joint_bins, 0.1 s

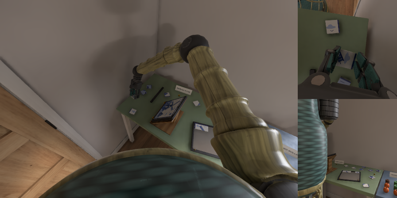R joints 96 7 38 67 -36 -47 -96, 841 25 83, -15 21 -97, 81 59 1, 49. Torso joints 819. Camera 127 -10 883, 63 -8 -77, -12 -99 0

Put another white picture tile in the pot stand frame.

138 134 125 143 129 133 135 99 128
